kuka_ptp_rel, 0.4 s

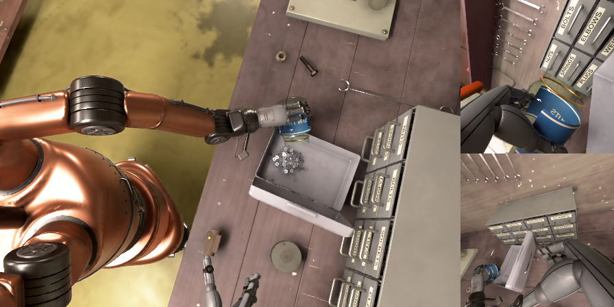R joints 34 -23 -11 132 47 32 4, 341 -362 384, 63 64 -44, 48 -77 -42, 81, tips 13 -10 103, 18 89 104, 3 90 105, -11 90 102. L joints -34 81 -18 72 11 -46 -15, 676 -168 120, 70 -18 -69, -61 37 -70, 73, tips 14 5 105, 17 -80 105, 3 -80 106, -10 -81 102. Torso joints 213. Camera 389 -297 1015, 10 16 -98, 82 -57 -1

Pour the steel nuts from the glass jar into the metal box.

L: PTP_REL {A1 3.44, A2 -1.14, A3 5.42, A4 -0.50, A5 4.58, A6 1.06, A7 6.86}
L: GRIP(58.1)
